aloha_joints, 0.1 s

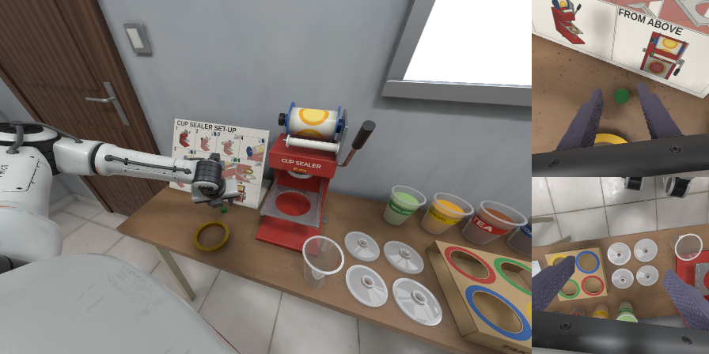R joints 155 26 -125 81 -36 102 -138, 405 -174 436, 0 0 -100, 0 100 0, 128. L joints 105 78 -125 123 50 -74 -78, 434 443 47, 35 35 -87, 72 -69 1, 50. Torso joints 298. Base. Head 34 37. Camera 142 49 521, 66 45 -60, 56 -83 0
[1.826, 1.360, -2.182, 2.148, 0.868, -1.293, -1.369, 0.39, 2.705, 0.448, -2.186, 1.410, -0.625, 1.777, -2.404, 1.00, 0.298, 0.000, 0.000, 0.000, 0.599, 0.648]

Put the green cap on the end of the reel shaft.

[1.822, 1.349, -2.183, 2.141, 0.870, -1.296, -1.367, 0.39, 2.705, 0.448, -2.186, 1.410, -0.624, 1.778, -2.404, 1.00, 0.298, 0.000, 0.000, 0.000, 0.599, 0.648]
